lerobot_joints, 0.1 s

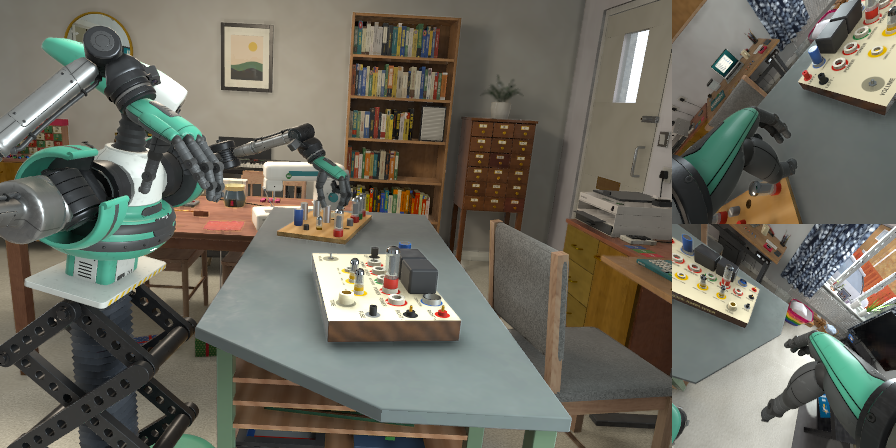R joints 135 91 -69 127 -79 104 -142, 342 -327 289, 1 0 -100, 100 0 1, 96, tips 15 -12 123, 21 106 124, 4 106 125, -13 107 122, -28 104 102. L joints 133 91 -104 119 87 -70 21, 478 348 143, 2 -2 -100, -99 17 -2, 33, tips 15 -23 124, 24 -71 125, 6 -71 125, -10 -40 66, -21 -39 60. Torso joints 197. Base. Camera 684 -1038 433, -13 96 -24, 99 15 5
{"right_j1.pos": 134.9, "right_j2.pos": 90.9, "right_j3.pos": -69.0, "right_j4.pos": 127.3, "right_j5.pos": -78.9, "right_j6.pos": 104.2, "right_j7.pos": -142.3, "right_grip.pos": 100, "right_thumb_x.pos": 14.9, "right_thumb_y.pos": -12.0, "right_thumb_z.pos": 123.1, "right_index_x.pos": 21.1, "right_index_y.pos": 105.6, "right_index_z.pos": 124.2, "right_middle_x.pos": 3.9, "right_middle_y.pos": 106.3, "right_middle_z.pos": 125.3, "right_ring_x.pos": -12.5, "right_ring_y.pos": 106.7, "right_ring_z.pos": 121.6, "right_little_x.pos": -28.2, "right_little_y.pos": 104.4, "right_little_z.pos": 102.2, "left_j1.pos": 133.2, "left_j2.pos": 90.8, "left_j3.pos": -103.9, "left_j4.pos": 119.2, "left_j5.pos": 86.5, "left_j6.pos": -70.2, "left_j7.pos": 20.6, "left_grip.pos": 35, "left_thumb_x.pos": 14.7, "left_thumb_y.pos": -22.5, "left_thumb_z.pos": 123.8, "left_index_x.pos": 23.9, "left_index_y.pos": -70.9, "left_index_z.pos": 125.3, "left_middle_x.pos": 6.3, "left_middle_y.pos": -70.7, "left_middle_z.pos": 125.3, "left_ring_x.pos": -10.0, "left_ring_y.pos": -40.5, "left_ring_z.pos": 65.8, "left_little_x.pos": -21.4, "left_little_y.pos": -38.7, "left_little_z.pos": 59.8, "t1.pos": 197.0, "forward.pos": 0.0, "left.pos": 0.0, "turn_left.pos": 0.0}

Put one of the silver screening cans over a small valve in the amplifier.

{"right_j1.pos": 134.9, "right_j2.pos": 90.9, "right_j3.pos": -69.0, "right_j4.pos": 127.4, "right_j5.pos": -78.9, "right_j6.pos": 104.2, "right_j7.pos": -142.3, "right_grip.pos": 100, "right_thumb_x.pos": 14.9, "right_thumb_y.pos": -12.0, "right_thumb_z.pos": 123.1, "right_index_x.pos": 21.1, "right_index_y.pos": 105.6, "right_index_z.pos": 124.3, "right_middle_x.pos": 3.9, "right_middle_y.pos": 106.3, "right_middle_z.pos": 125.3, "right_ring_x.pos": -12.6, "right_ring_y.pos": 106.7, "right_ring_z.pos": 121.6, "right_little_x.pos": -28.2, "right_little_y.pos": 104.3, "right_little_z.pos": 102.2, "left_j1.pos": 132.4, "left_j2.pos": 96.7, "left_j3.pos": -101.5, "left_j4.pos": 115.8, "left_j5.pos": 89.0, "left_j6.pos": -72.6, "left_j7.pos": 11.2, "left_grip.pos": 35, "left_thumb_x.pos": 14.8, "left_thumb_y.pos": -22.5, "left_thumb_z.pos": 123.8, "left_index_x.pos": 23.9, "left_index_y.pos": -70.2, "left_index_z.pos": 125.3, "left_middle_x.pos": 6.2, "left_middle_y.pos": -70.7, "left_middle_z.pos": 125.3, "left_ring_x.pos": -10.0, "left_ring_y.pos": -40.7, "left_ring_z.pos": 65.8, "left_little_x.pos": -21.2, "left_little_y.pos": -38.7, "left_little_z.pos": 59.9, "t1.pos": 197.0, "forward.pos": 0.0, "left.pos": 0.0, "turn_left.pos": 0.0}
